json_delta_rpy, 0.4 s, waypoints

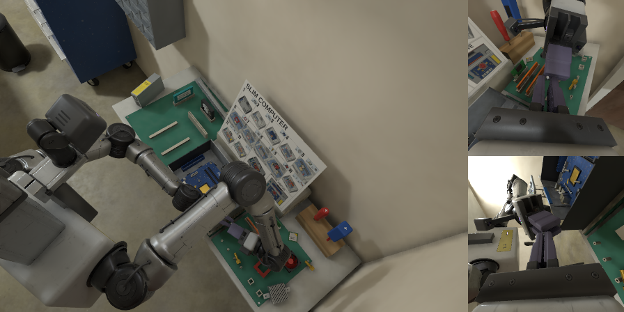R 354 -345 150, 1 97 -26, 31 -25 -92, 1. L 368 -315 138, 18 -94 -28, -95 -9 -29, 9. Base. Camera 93 -423 1254, 40 19 -90, 57 -82 8

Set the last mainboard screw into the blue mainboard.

{"right": {"position": {"x": -0.1, "y": 0.0, "z": 0.0}, "grip": 0.15}, "left": {"position": {"x": 0.1, "y": -0.1, "z": 0.1}, "grip": 0.06}, "base": {"forward": 0.0, "left": 0.1, "turn_left": 0.0}}
